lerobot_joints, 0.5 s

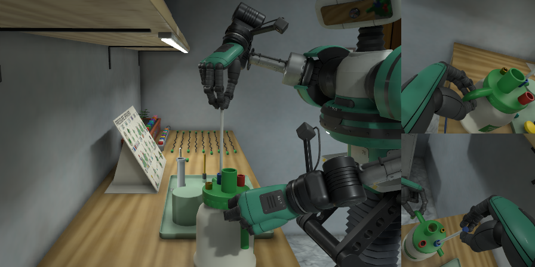R joints 109 25 -79 107 79 -74 49, 435 81 380, 2 4 -100, 79 61 4, 4, tips 15 37 124, 24 57 125, 6 56 125, -10 43 56, -22 42 51. L joints 18 96 -41 125 137 -10 7, 418 212 180, 1 -81 -59, -100 -7 7, 11, tips 15 -35 124, 25 -61 125, 7 -61 125, -10 -42 56, -22 -42 51. Torso joints 282. Base. Camera 622 859 474, -17 -96 -20, -98 17 1
{"right_j1.pos": 109.3, "right_j2.pos": 25.2, "right_j3.pos": -79.5, "right_j4.pos": 107.5, "right_j5.pos": 79.0, "right_j6.pos": -74.1, "right_j7.pos": 49.5, "right_grip.pos": 4, "right_thumb_x.pos": 15.0, "right_thumb_y.pos": 37.4, "right_thumb_z.pos": 124.0, "right_index_x.pos": 23.7, "right_index_y.pos": 56.6, "right_index_z.pos": 125.4, "right_middle_x.pos": 6.4, "right_middle_y.pos": 56.1, "right_middle_z.pos": 125.1, "right_ring_x.pos": -10.4, "right_ring_y.pos": 43.2, "right_ring_z.pos": 55.6, "right_little_x.pos": -22.1, "right_little_y.pos": 42.0, "right_little_z.pos": 50.8, "left_j1.pos": 18.4, "left_j2.pos": 96.4, "left_j3.pos": -41.2, "left_j4.pos": 125.3, "left_j5.pos": 136.7, "left_j6.pos": -9.9, "left_j7.pos": 6.7, "left_grip.pos": 11, "left_thumb_x.pos": 14.8, "left_thumb_y.pos": -35.1, "left_thumb_z.pos": 123.8, "left_index_x.pos": 24.8, "left_index_y.pos": -60.6, "left_index_z.pos": 125.3, "left_middle_x.pos": 6.7, "left_middle_y.pos": -61.2, "left_middle_z.pos": 124.7, "left_ring_x.pos": -9.7, "left_ring_y.pos": -42.5, "left_ring_z.pos": 55.8, "left_little_x.pos": -22.2, "left_little_y.pos": -41.7, "left_little_z.pos": 50.6, "t1.pos": 281.5, "forward.pos": 0.0, "left.pos": 0.0, "turn_left.pos": 0.0}

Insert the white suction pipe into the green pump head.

{"right_j1.pos": 109.0, "right_j2.pos": 25.3, "right_j3.pos": -79.7, "right_j4.pos": 107.7, "right_j5.pos": 78.6, "right_j6.pos": -73.8, "right_j7.pos": 49.6, "right_grip.pos": 1, "right_thumb_x.pos": 15.0, "right_thumb_y.pos": 38.4, "right_thumb_z.pos": 123.9, "right_index_x.pos": 23.6, "right_index_y.pos": 56.5, "right_index_z.pos": 126.4, "right_middle_x.pos": 6.4, "right_middle_y.pos": 55.1, "right_middle_z.pos": 125.1, "right_ring_x.pos": -10.6, "right_ring_y.pos": 43.5, "right_ring_z.pos": 55.5, "right_little_x.pos": -21.7, "right_little_y.pos": 42.0, "right_little_z.pos": 50.7, "left_j1.pos": 18.2, "left_j2.pos": 96.3, "left_j3.pos": -41.0, "left_j4.pos": 125.3, "left_j5.pos": 136.5, "left_j6.pos": -9.9, "left_j7.pos": 6.9, "left_grip.pos": 0, "left_thumb_x.pos": 18.5, "left_thumb_y.pos": -65.9, "left_thumb_z.pos": 109.0, "left_index_x.pos": 21.0, "left_index_y.pos": -44.7, "left_index_z.pos": 119.3, "left_middle_x.pos": 5.5, "left_middle_y.pos": -46.8, "left_middle_z.pos": 117.8, "left_ring_x.pos": -9.8, "left_ring_y.pos": -42.6, "left_ring_z.pos": 55.7, "left_little_x.pos": -21.9, "left_little_y.pos": -41.7, "left_little_z.pos": 50.5, "t1.pos": 281.5, "forward.pos": 0.0, "left.pos": 0.1, "turn_left.pos": 0.0}
